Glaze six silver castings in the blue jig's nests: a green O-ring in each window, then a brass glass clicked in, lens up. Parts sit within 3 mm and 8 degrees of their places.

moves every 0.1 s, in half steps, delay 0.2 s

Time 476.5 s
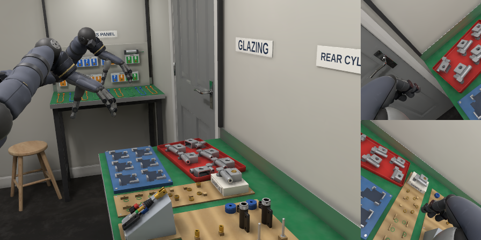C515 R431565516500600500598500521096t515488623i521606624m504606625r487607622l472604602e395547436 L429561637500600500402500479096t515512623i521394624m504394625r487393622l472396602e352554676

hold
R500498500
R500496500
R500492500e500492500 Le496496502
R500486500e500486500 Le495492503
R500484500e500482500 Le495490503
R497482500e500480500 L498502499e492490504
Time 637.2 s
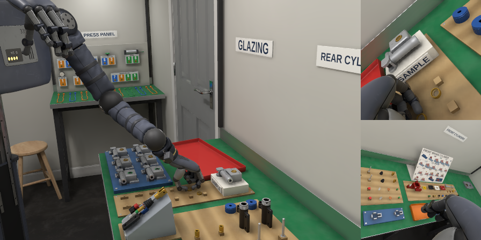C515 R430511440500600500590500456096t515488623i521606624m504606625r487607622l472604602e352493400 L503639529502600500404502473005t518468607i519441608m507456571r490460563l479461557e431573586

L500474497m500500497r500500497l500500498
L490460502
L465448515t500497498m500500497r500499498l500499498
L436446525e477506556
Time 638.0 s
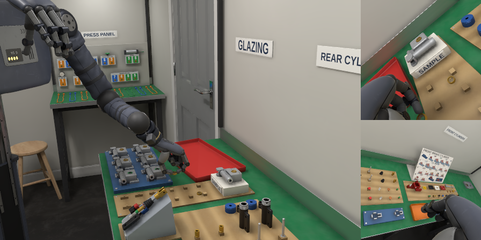C515 R430511440500600500590500456096t515488623i521606624m504606625r487607622l472604602e352493400 L488625534503600501404503473005t518468607i519441608m507456565r490459558l478460553e427574598

L394502537e444502555
L399508538e444498552
L414512533e450496542
L430516525e459494531
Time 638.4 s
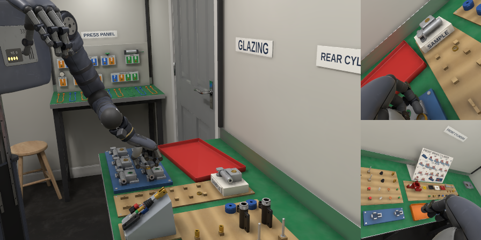C515 R430511440500600500590500456096t515488623i521606624m504606625r487607622l472604602e352493400 L468623541503600501404503473005t518468607i519441608m507455564r490459558l478459552e415575611

L453520516
L475520508
L489512504
hold
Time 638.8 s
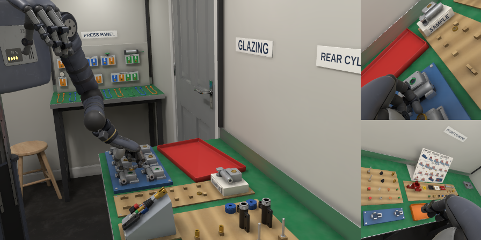C515 R430511440500600500590500456096t515488623i521606624m504606625r487607622l472604602e352493400 L451627547503600501404503473005t518468607i519441608m507455564r490459558l478459552e405574618

hold
L502504501
L503508500499500502500
L501508498
L500506500
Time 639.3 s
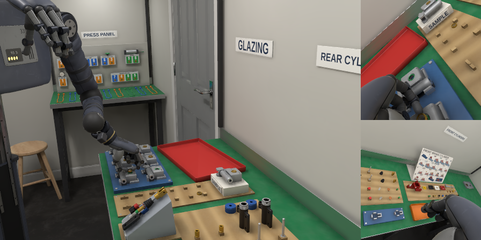C515 R430511440500600500590500456096t515488623i521606624m504606625r487607622l472604602e352493400 L451628548502600501404503473005t518468607i519441608m507455564r490459558l478459552e404574619

L500504500
L500506500
hold
hold
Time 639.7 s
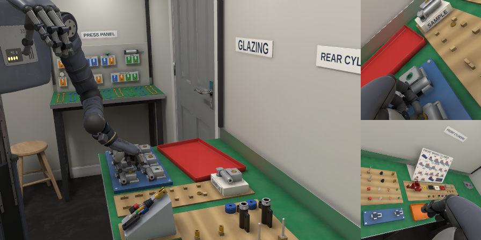C515 R430511440500600500590500456096t515488623i521606624m504606625r487607622l472604602e352493400 L451630548502600500404502473005t518468607i519441608m507455564r490459558l478459552e404574619

hold
L499504502t500499499i500503499
Lt500500501i500501500
Lt500502500i500499500
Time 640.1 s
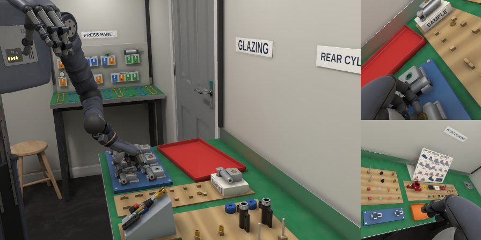C515 R430511440500600500590500456096t515488623i521606624m504606625r487607622l472604602e352493400 L451630548502600500404502473005t518468607i519441608m507455564r490459558l478459552e404574619

Lt500503501i500497500
L499502502t500505500i500495500
L499500502t499508501i499490500m500501502r500500502l500500502
L499494502t499509501i498490500m500501505r500502503l501502503
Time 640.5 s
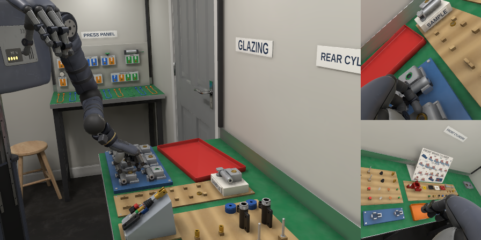C515 R430511440500600500590500456096t515488623i521606624m504606625r487607622l472604602e352493400 L451630548502600500404502473007t518469606i519440608m507455564r490459558l478459552e404574619

L499488502t499508501m500500506r500501506l501502503
L500490500t499501499i499499500m500500506l500501502
Lt500497499m500500505l500500502
Li500502500r500500502l500500502
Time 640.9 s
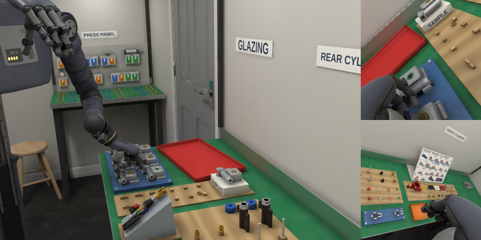C515 R430511440500600500590500456096t515488623i521606624m504606625r487607622l472604602e352493400 L451629548502600500404502473021t517478607i517429608m507456569r490460561l479460555e404574619

Lr500500502
L501498498l500500502
L507488498500506500500
L516478493500512503500l500500502
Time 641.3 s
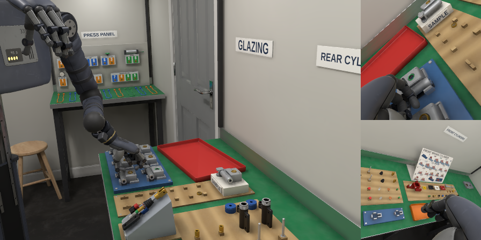C515 R430511440500600500590500456096t515488623i521606624m504606625r487607622l472604602e352493400 L451628548502600500404502473017t517476607i517431608m507456574r490460565l478461557e404574619

L540476483499524507500
L563480474498538512500e569478507
L580486465499550514500e587470504
L589490461500560516500
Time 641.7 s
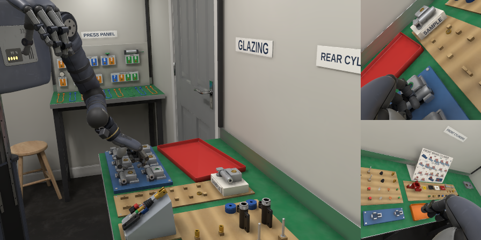C515 R430511440500600500590500456096t515488623i521606624m504606625r487607622l472604602e352493400 L455625546499600500401499483017t517475606i517431608m507456574r490460566l478461559e409573620

L590494460503564513500
L587498460502564510500
L584500460499564504500
L583504462498564499500m500500501
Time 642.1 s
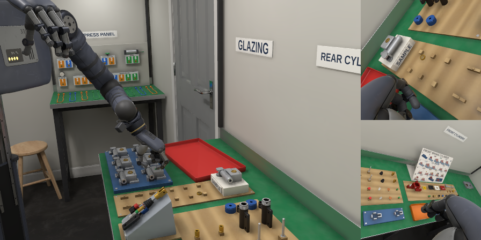C515 R430511440500600500590500456096t515488623i521606624m504606625r487607622l472604602e352493400 L473622538489599504404489526017t517475606i517431608m507456574r490460566l478461560e428566619

L582510464495564496500
L582516464492564494500
L578524465489560491500
L569530469488554493500e549472447
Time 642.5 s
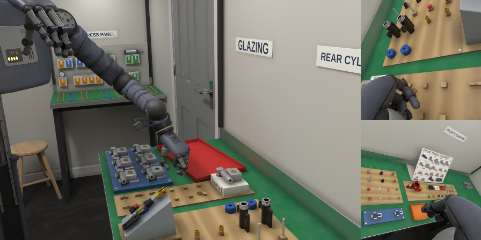C515 R430511440500600500590500456096t515488623i521606624m504606625r487607622l472604602e352493400 L492623529491599509428488568017t517475606i517431608m507456574r490460566l478461560e442559612

L557538474488546493500e534484443
L545542483489536494500e514506436
L523542491493524496500e500516446
L508534496494514498500e495512465
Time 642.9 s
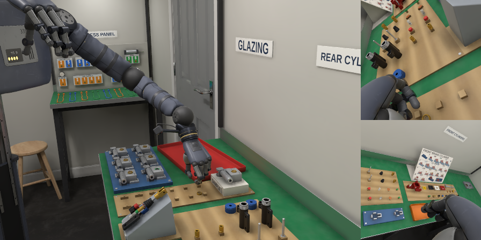C515 R430511440500600500590500456096t515488623i521606624m504606625r487607622l472604602e352493400 L508629522499600503461497592017t517475606i517431608m507456575r490460566l478461560e452554601

L500520500497508497500
hold
hold
hold
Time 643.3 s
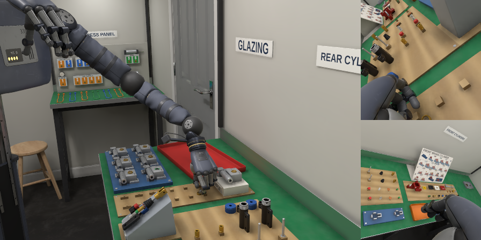C515 R430511440500600500590500456096t515488623i521606624m504606625r487607622l472604602e352493400 L511637521501600498473502596017t517475606i517431608m507456575r490460566l478461560e452556592

L500504500499500502500
L498506499
L497504500
hold
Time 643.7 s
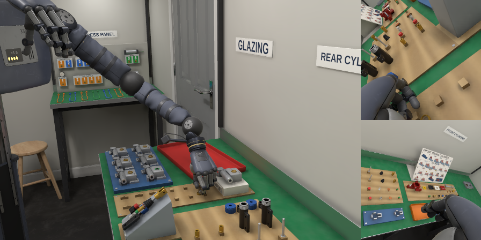C515 R430511440500600500590500456096t515488623i521606624m504606625r487607622l472604602e352493400 L511637521501600498473502596017t517475606i517431608m507456575r490460566l478461560e452557592

hold
hold
L500506500502500501500t500495500i500505500
L503512500
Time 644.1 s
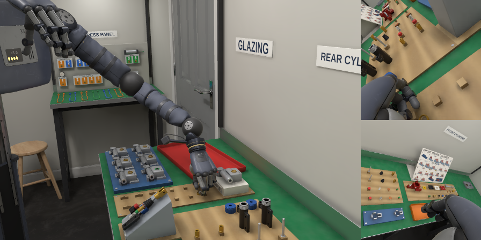C515 R430511440500600500590500456096t515488623i521606624m504606625r487607622l472604602e352493400 L511637521501600498473502596017t517475606i517431608m507456575r490460566l478461560e452557592

L501508498i500505500
L500504500i501505500
Lt500499500i501505500
Lt501498500i501505500
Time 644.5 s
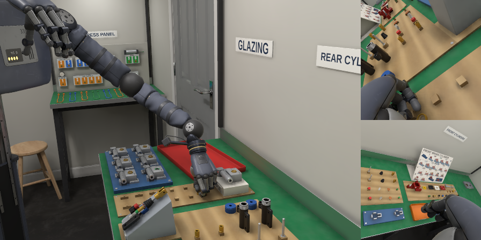C515 R430511440500600500590500456096t515488623i521606624m504606625r487607622l472604602e352493400 L511639521500600498473502596010t517471607i518436608m507456575r490460566l478461560e452557590

Lt500497500i500505500
Lt500496500
Lt500500499i500502499m500500499
Lt501497498i501504497m500500497r500500498l501500498
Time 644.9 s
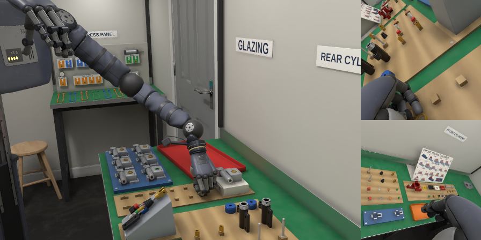C515 R430511440500600500590500456096t515488623i521606624m504606625r487607622l472604602e352493400 L511639521500600498473502596005t518469607i518441609m507456575r490460566l478461560e452557590

L500502500r500500497
Lt500495498i501505498m500500497l501500497
Lt500496498m500500497r500500497
L498498499m500500497r500500497l500500498
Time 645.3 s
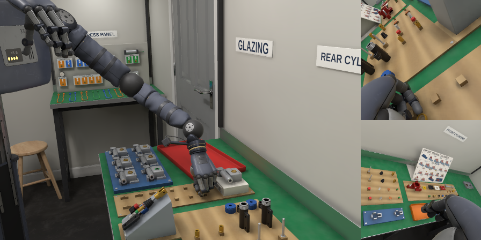C515 R430511440500600500590500456096t515488623i521606624m504606625r487607622l472604602e352493400 L511639521500600498473502596005t518468607i518441608m507456572r490460563l479461558e452557590

L498492499498498499500m500500497l500500498
L499478502498492499500t500498498i501504498m500500497r500499497l500500498
L495466503500486500500r499499499l500499498
L487458513500474500500l500499499
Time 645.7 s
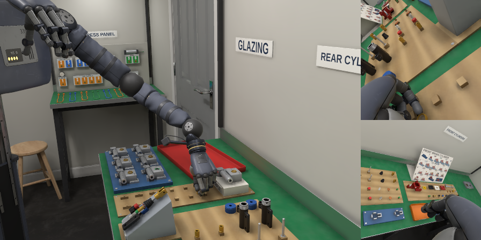C515 R430511440500600500590500456096t515488623i521606624m504606625r487607622l472604602e352493400 L511638521501600498472502596005t518468607i518441609m507456568r490460560l479461555e452557591

L474458522500462500500i500504498m500500501l500499500
L462464531499454502500e465508575
L455470536499448502500e445528564
L454476543500442500500e436534553
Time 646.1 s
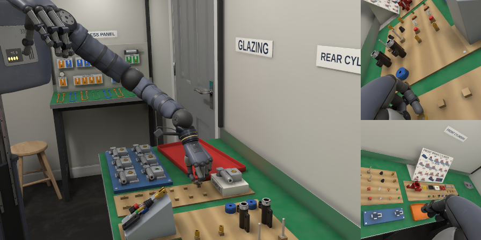C515 R430511440500600500590500456096t515488623i521606624m504606625r487607622l472604602e352493400 L507629524501600498451502587005t518468607i518441609m507456567r490459560l478460554e451554604

L453482544500438500500i501505497m500500499
L450490545500436500500t499497498r500499499
L450494545502436501500m500500498l500500499
L450498545502436501500r500499498
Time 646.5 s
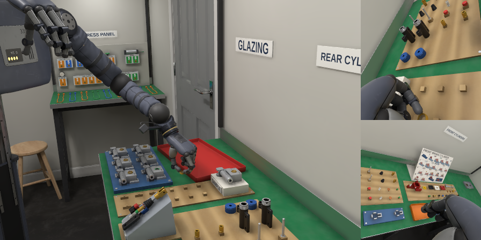C515 R430511440500600500590500456096t515488623i521606624m504606625r487607622l472604602e352493400 L498625533502600498422502563004t518468607i518441609m507456567r490459560l478459554e437561616

L451500547500436500500t500497498l500500499
L448506548500440500500m500499499
L446510547502442501500e441526493
L451512540502448501500e451522491
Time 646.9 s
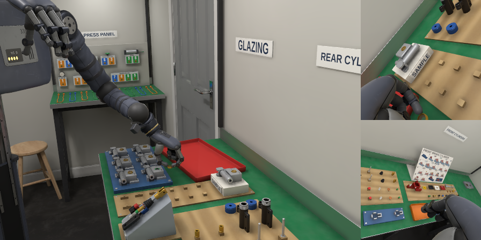C515 R430511440500600500590500456096t515488623i521606624m504606625r487607622l472604602e352493400 L485623544503600499401503513004t518468607i518441608m507456566r490458558l478459553e422569619

L461514535502458501500
L471518523502472501500
L484520513502484501500i501505498l501499499
L493514505502492501500t500499498i501504498m500501501l501500500
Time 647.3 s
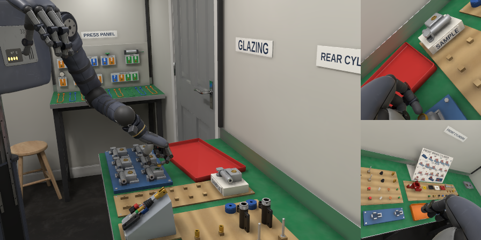C515 R430511440500600500590500456096t515488623i521606624m504606625r487607622l472604602e352493400 L476626553503600500403503478005t518468607i518441608m507455565r490458558l478459553e410574618

L497506500m500501502r500500501l501500501
Lr500501502
Lm500500502l500501502
L500500500
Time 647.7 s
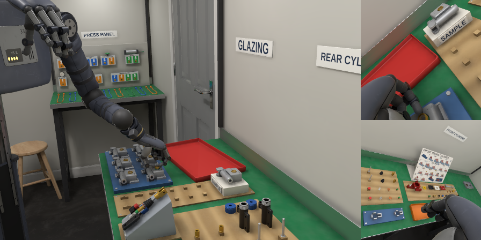C515 R430511440500600500590500456096t515488623i521606624m504606625r487607622l472604602e352493400 L474628554502600500404502472005t518468606i518441608m507456566r490458558l479459553e407575617

L502502501
L503504503502500501500
L502504501
L500506500
L499506502
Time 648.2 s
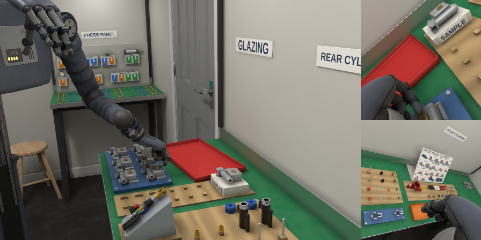C515 R430511440500600500590500456096t515488623i521606624m504606625r487607622l472604602e352493400 L475629555502600501404502473005t518468606i518441608m507456568r490459560l478460555e407575617

L499504502
L500504500
hold
L500502500
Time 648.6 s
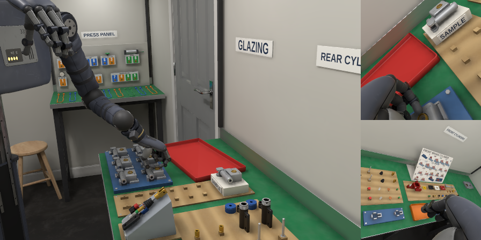C515 R430511440500600500590500456096t515488623i521606624m504606625r487607622l472604602e352493400 L474629555502600501404502473005t518468606i519441608m507456568r490459560l478460555e407575616

hold
hold
Li500503499
L500504500498502499500t500499500i500501500
Lt500501500i500499500
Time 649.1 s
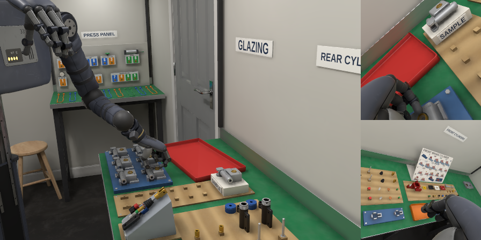C515 R430511440500600500590500456096t515488623i521606624m504606625r487607622l472604602e352493400 L474630555502600501404502473005t518468606i519441608m507456568r490459560l478460555e407575616

Lt500503500i500498500
Lt500504500i500496500
L500498500t500505501i500495500
L500490500t499508501i499490500m500500503r500500502l500500502
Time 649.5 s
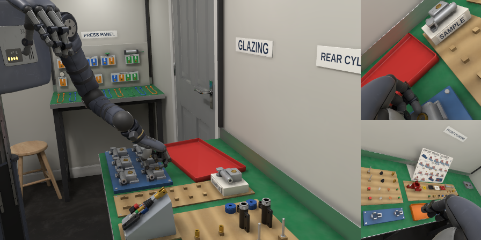C515 R430511440500600500590500456096t515488623i521606624m504606625r487607622l472604602e352493400 L474630555502600500404502473007t518470606i518440608m507456568r490459560l478460555e407575617

L502482501t499505500m500501505l501501503
L500476500t500501500i499496500
L500472500m499500503r500500502l501501502
L500472500m499500502r500500502l500500502
